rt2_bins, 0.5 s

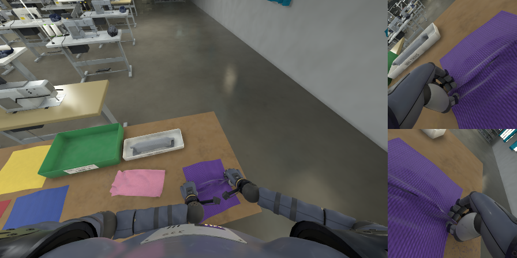R 350 -195 13, 5 1 -100, 97 25 5, 8, tips 16 38 122, 21 62 124, 4 62 124, -12 60 122, -27 62 109. L 289 11 14, 4 1 -100, -97 -25 -4, 12, tips 15 -37 122, 21 -63 124, 4 -65 124, -12 -61 121, -27 -63 109. Base. Head 0 52. Camera 124 0 785, 62 0 -79, 0 -100 0

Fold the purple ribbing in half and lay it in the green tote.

0 128 128 128 128 128 128 220 128 131 128 128 127 128 128 128 129 128 127 128 128 127 128 128 128 129 128 128 128 212 128 125 127 128 129 128 128 128 129 127 128 128 127 128 128 128 128 128 128 128
